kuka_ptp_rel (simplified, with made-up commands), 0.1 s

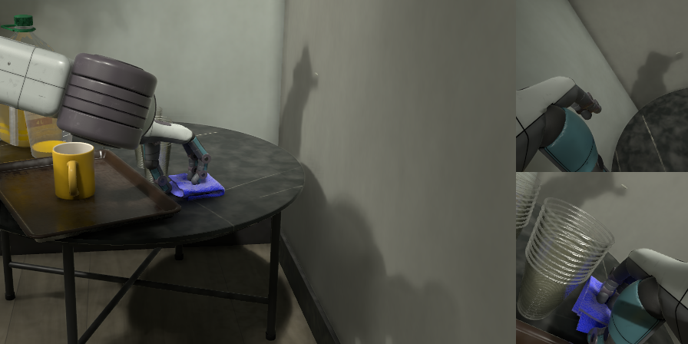R joints 119 60 -95 120 18 -73 94, 816 -273 428, 23 -7 -97, 93 -28 24, 40, tips 21 28 153, 30 88 154, 6 88 154. L joints 126 32 -42 118 50 -116 56, 790 100 856, 14 0 -99, -99 0 -14, 119, tips 21 14 152, 30 -130 154, 6 -130 154. Torso joints 18. Camera -138 -1476 1001, 66 67 -34, 72 -69 4

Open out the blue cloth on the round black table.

R: PTP_REL {A1 0.21, A2 -0.06, A3 0.06, A4 -0.20, A5 0.85, A6 -0.02, A7 -0.54}
R: GRIP(32.0)
R: SET_thumb({thumb_x 0.1, thumb_y 1.4, thumb_z 0.0})
R: SET_index({index_x 0.0, index_y -2.4, index_z 0.0})
R: SET_middle({middle_x 0.0, middle_y -2.6, middle_z 0.0})
